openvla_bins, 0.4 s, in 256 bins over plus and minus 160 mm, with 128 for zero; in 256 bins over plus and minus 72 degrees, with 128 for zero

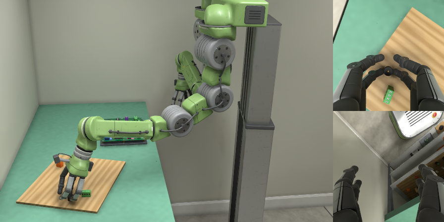R 87 -32 2160, -2 93 37, -54 30 -79, 126, tips 18 -74 147, 18 74 147, -18 74 147, -18 -74 147. L -342 285 1364, -39 90 18, -40 -35 85, 18, tips 18 18 145, 18 -17 145, -18 -18 145, -18 18 145. Base. Camera 805, 2 -93 -37

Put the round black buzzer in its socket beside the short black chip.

128 128 128 128 128 128 255 128 128 128 128 128 128 128 128 128 128 128 128 128 129 128 128 128 128 9 128 124 125 128 136 124 128 136 124 128 120 124 128 128 128
